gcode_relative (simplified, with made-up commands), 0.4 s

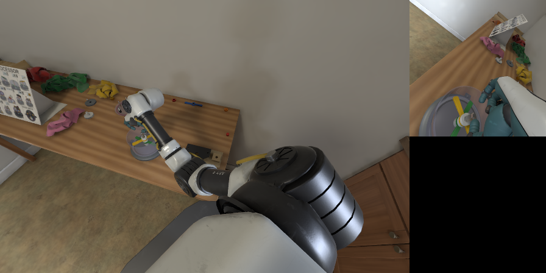R 583 -143 136, -1 5 -100, 86 51 1, 19, tips 17 23 106, 17 71 108, 6 44 70, -10 40 61, -22 39 56. Base. Head -43 53. Camera 46 -54 691, 44 -41 -80, -68 -73 0

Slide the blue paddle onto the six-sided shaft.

G91 G1 X-0.4 Y0.1 Z4.2 A0.0 B0.0 C0.0 S19.7
M100 (middle) 0.0 -0.3 2.6
M100 (ring) 0.1 0.0 2.4
M100 (little) 0.4 0.1 1.2
